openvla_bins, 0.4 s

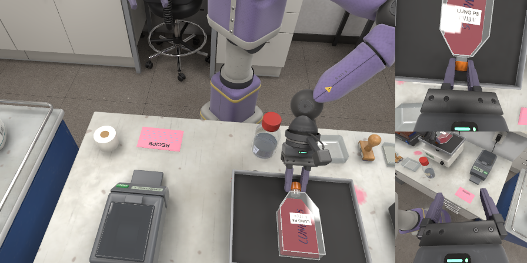R -115 -309 732, 32 93 -15, -87 23 -43, 68. L 211 119 666, -6 97 22, -100 -7 5, 20. Camera 733, 0 -61 -79

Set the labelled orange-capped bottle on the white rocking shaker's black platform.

128 128 128 128 128 128 255 128 128 128 128 128 128 174
